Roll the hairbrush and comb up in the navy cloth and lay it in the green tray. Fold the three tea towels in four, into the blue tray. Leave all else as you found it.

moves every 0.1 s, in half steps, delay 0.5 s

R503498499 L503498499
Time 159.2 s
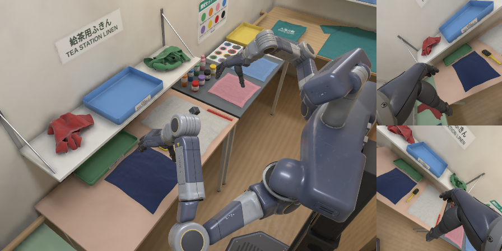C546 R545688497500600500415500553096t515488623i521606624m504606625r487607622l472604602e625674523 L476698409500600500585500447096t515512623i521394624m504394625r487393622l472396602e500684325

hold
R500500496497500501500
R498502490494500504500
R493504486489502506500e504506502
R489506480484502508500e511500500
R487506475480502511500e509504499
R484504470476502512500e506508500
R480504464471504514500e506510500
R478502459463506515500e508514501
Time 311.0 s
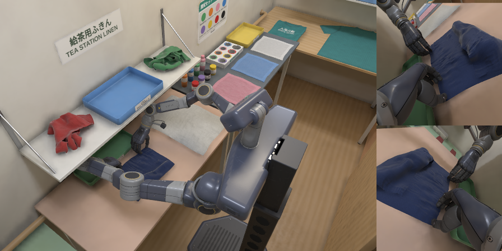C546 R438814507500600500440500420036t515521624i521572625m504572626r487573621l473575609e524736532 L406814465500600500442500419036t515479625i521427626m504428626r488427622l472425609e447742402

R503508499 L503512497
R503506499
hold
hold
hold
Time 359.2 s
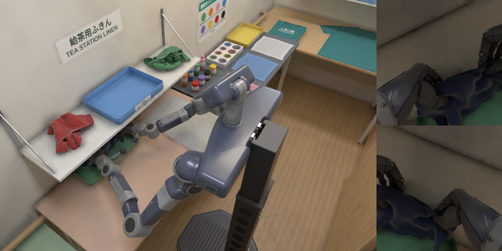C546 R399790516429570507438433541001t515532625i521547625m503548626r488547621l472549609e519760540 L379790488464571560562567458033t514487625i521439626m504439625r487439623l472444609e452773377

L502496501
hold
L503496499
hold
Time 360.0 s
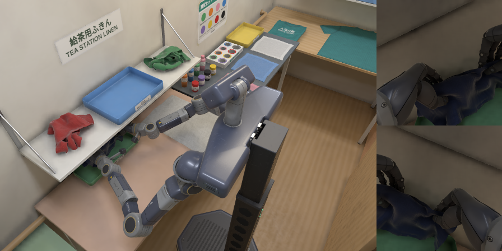C546 R399790516429570507438433541001t515532625i521547625m503548626r488547621l472549609e519760540 L379790488464571560562567458033t514487625i521439626m504439625r487439623l472444609e452773377

hold
hold
hold
R503502499 L504502500
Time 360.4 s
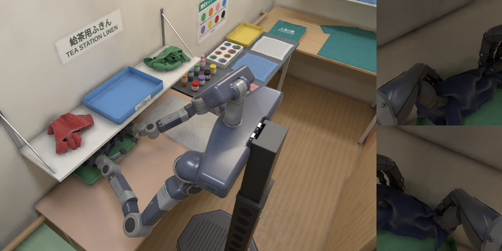C546 R399790516429570507438433541001t515532625i521547625m503548626r488547621l472549609e519760540 L379790488464571560562567458033t514487625i521439626m504439625r487439623l472444609e452773377

R505506498498500499500 L505506498498500499500
R506508496 L506506496499500497500
R508508497499500497500 L506506496499500497500
R508508497499500497500 L508508497499500497500
R506508496497500497500 L508506497499498497500
R505508498 L508506497499498497500
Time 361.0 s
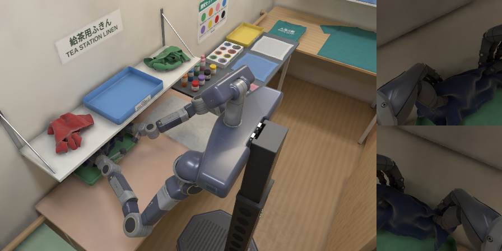C546 R399791516429570507438434542001t515532625i521547625m503548626r488547621l472549609e519761540 L380791488464572560562566458033t514487625i521439626m504439625r487439623l472444609e452773377

R505508498499500497500 L506508496497500497500
R508508497 L506508496
R506508496498500499500 L506506496499500497500
R505508498497500497500 L507506499499500497500
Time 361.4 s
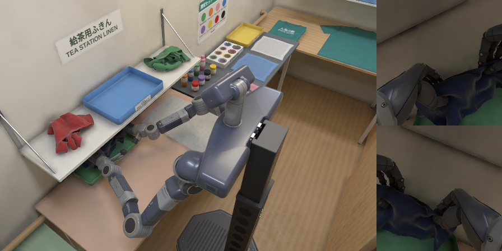C546 R400793515430571506437435542001t515532625i521547625m503548626r488547621l472549609e520761540 L380793487465573559563565457033t514487625i521439626m504439625r487439623l472444609e452773376

R505508498498500495500 L505506498497500497500
R506508496496500494500 L505508498496500494500
R506508496495500496500e495494502 L506506496496500494500
R505506498495500496500 L506506496498500495500
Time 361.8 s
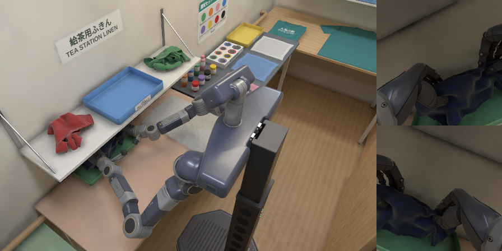C546 R401795514432573505436437544001t515532625i521547625m503548626r488547621l472549609e520762539 L381795486467575558565563456033t514487625i521439626m504439625r487439623l472444609e452773375

R507508499496500494500 L505506498498500495500
R508508497497500492500 L505508498496500494500
R505508498497500492500 L505508498495500491500
R505508498494500493500 L505506498495500491500
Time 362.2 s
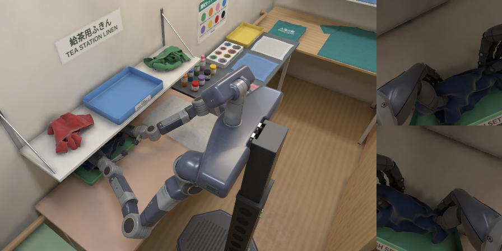C546 R401797514434575503434440545001t515532625i521547625m503548626r488547621l472549609e520762540 L382797486469577556567559455033t514487625i521439626m504439625r487439623l472444609e450770374

R505508498494500493500 L505506498496500494500e482474501
R504508500494500493500 L505508498496500494500
R503510499497500492500 L503508499495500491500
R502510501497500492500 L503508499495498491500
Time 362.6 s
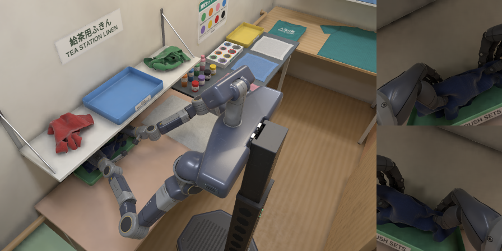C546 R402800513438578501431445547001t515532625i521547625m503548626r488547621l472549609e519761540 L383800485473580554569555453033t514487625i521439626m504439625r487439623l472444609e447766374

R502508501495500491500 L503508499495498491500
R502508501495500491500 L502508501495500491500
R502510501494500493500 L500508500494500493500
R502510501495500491500 L500508500495500491500
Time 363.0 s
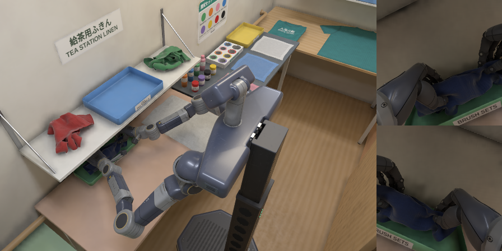C546 R403802513443582497428451549001t515532625i521547625m503548626r488547621l472549609e519760540 L384802484478584550572548451033t514487625i521439626m504439625r487439623l472444609e443761374

R502508501493500491500 L500508500495500491500
R502508501495500491500 L500508500495500491500
R502510501495500491500 L503508499495500491500
R500508500494500493500 L503506499496500494500
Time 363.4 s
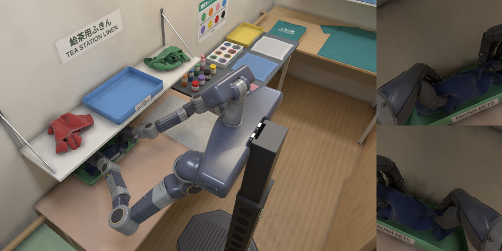C546 R403805513448585494425458551001t515532625i521547625m503548626r488547621l472549609e517758540 L384805484483587546575542449033t514487625i521439626m504439625r487439623l472444609e440755375

R503506499496500494500e491488501 L500504500496498494500
R503506499e492490499
hold
Rm501494497 L503502499
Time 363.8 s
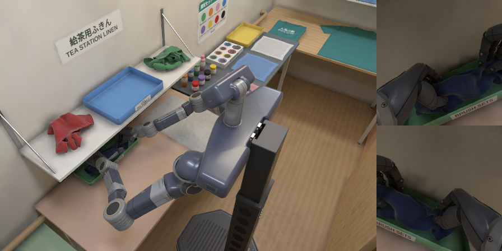C546 R403807513454588490423465553001t515532625i521548625m503548626r488547621l472549609e516756540 L384807484489590542578534447033t514487625i521438626m504438625r487439623l472444609e436748378

L503502499500500500500
Li499512496
hold
hold
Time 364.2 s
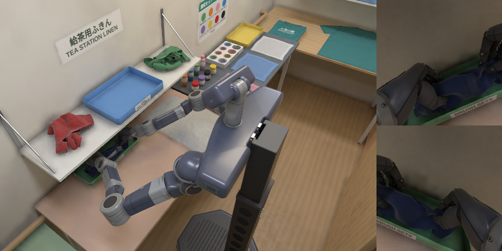C546 R403807513456589488422468554001t515532625i521548625m503549626r488547621l472549609e515754541 L384807484491591541579531447033t514487625i521438626m504438626r487438623l472444609e434745379

hold
hold
hold
R502498501 L502498501
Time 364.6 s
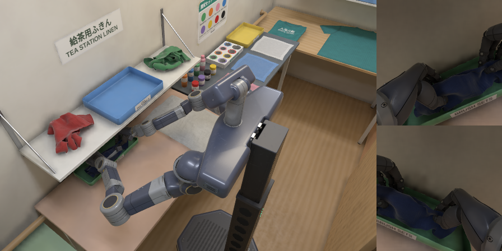C546 R403807513456589488422468553001t515532625i521548625m504549626r488548621l472549609e515754541 L384808484491591540579531447033t514487625i521438626m504438626r487439623l472444609e434745379

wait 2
R503502499
L503498499
R502498501
hold
L502498501
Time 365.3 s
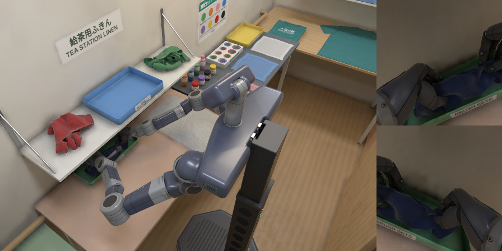C546 R403807513456589488422469553001t515532625i521548625m504549626r488547621l472549609e515754541 L384808484491591540579531447033t514487625i521438626m504438625r487439623l472444609e434745379

hold
R503498499
hold
L503498499
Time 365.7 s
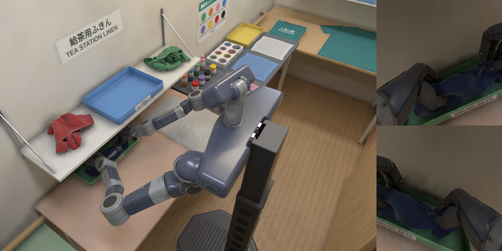C546 R403807513456589488422469553001t515532625i521548625m504548626r488547621l472549609e515754541 L384808484491591540579531447033t514487625i521438626m504438625r487439623l472444609e434745379

hold
hold
Rt501511497i500498499m500501499r499505501l499505501 Lt501482498i500505498m500500499r500499499l499494501
Rt500498499i501513502m500510499r499518502l498516502 Lt501495500i500489500m500486501r500486500l497483503
